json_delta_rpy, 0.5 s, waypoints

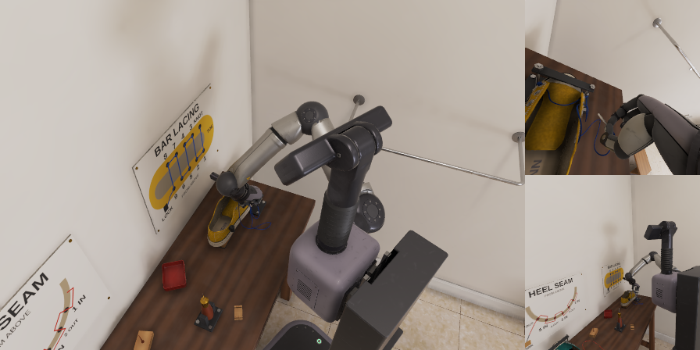R 414 -90 135, 10 6 -99, -19 -98 -8, 0, tips 15 32 90, 16 43 91, 6 38 53, -8 36 47. Base. Camera -161 426 1098, 48 -49 -73, -71 -71 0

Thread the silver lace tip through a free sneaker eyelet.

{"arm": {"position": {"x": 76.2, "y": -12.4, "z": -6.2}, "rotation": {"roll": 1.0, "pitch": 1.8, "yaw": 21.4}, "thumb": {"thumb_x": 1.8, "thumb_y": 13.9, "thumb_z": -9.1}, "index": {"index_x": 2.8, "index_y": -12.2, "index_z": -8.6}, "middle": {"middle_x": 0.0, "middle_y": 0.0, "middle_z": -0.1}, "ring": {"ring_x": 0.0, "ring_y": 0.0, "ring_z": -0.1}}, "base": {"forward": -0.2, "left": -0.1, "turn_left": 0.0}}
